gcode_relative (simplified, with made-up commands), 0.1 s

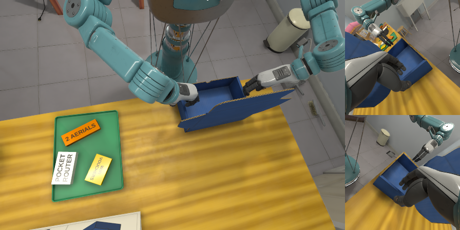R 523 -165 927, 0 1 -100, -2 100 1, 34, tips 15 25 124, 21 77 127, 4 71 126. L 523 115 928, -1 0 -100, -1 100 0, 34, tips 15 -25 124, 22 -76 127, 4 -71 127. Base. Camera 719 -303 1449, -28 19 -94, 23 97 12

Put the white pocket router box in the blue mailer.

T1 G91 G1 X-0.2 Y0.5 Z1.2 A0.0 B0.0 C0.0 S29.6
T1 M100 (index) 0.0 -1.4 -0.4
T1 M100 (middle) -0.1 -1.7 -1.2
T2 G91 G1 X-0.1 Y0.4 Z1.1 A0.0 B0.0 C0.0 S29.9
T2 M100 (index) -0.2 1.4 -0.5
T2 M100 (middle) -0.4 1.0 -0.7
